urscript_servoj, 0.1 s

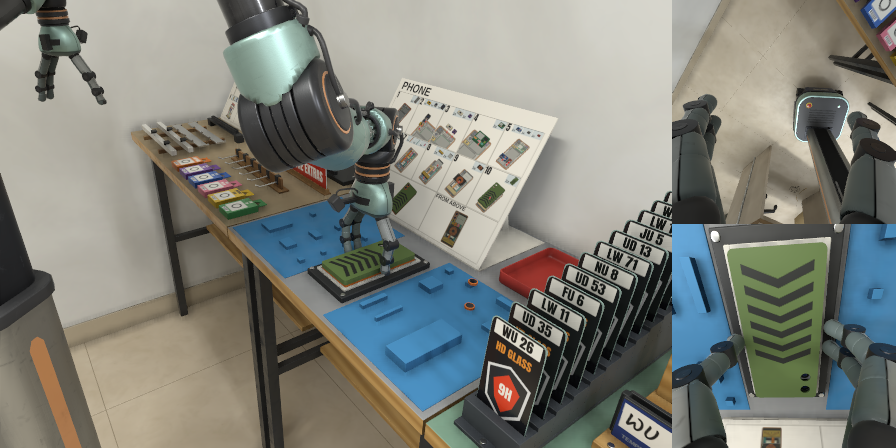R joints -11 23 88 23 -81 -51, 336 -379 813, -6 0 -100, 64 77 -3, 80, tips 0 -49 146, 12 48 147, -12 48 147. L joints 14 20 103 21 -115 95, 469 332 1027, 0 0 -100, 0 -100 0, 126, tips 0 75 145, 12 -74 147, -12 -74 147. Torso joints 890. Base. Camera -427 -546 1283, 85 26 -46, 29 -96 0
servoj([-0.1837, 0.4004, 1.5310, 0.4055, -1.4057, -0.8925]) # right
rq_move(93) # right
set_thumb([0.000, -0.049, 0.146]) # right
set_index([0.012, 0.048, 0.147]) # right
set_middle([-0.012, 0.048, 0.147]) # right
servoj([0.2375, 0.3440, 1.7892, 0.3723, -2.0124, 1.6521]) # left
rq_move(0) # left
set_thumb([0.000, 0.075, 0.145]) # left
set_index([0.012, -0.074, 0.147]) # left
set_middle([-0.012, -0.074, 0.147]) # left
set_torso([0.890])
set_base([0.000, 0.000, 0.0000])

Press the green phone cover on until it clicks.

servoj([-0.1844, 0.4024, 1.5566, 0.4057, -1.4280, -0.8823]) # right
set_base([0.000, 0.000, -0.0001])
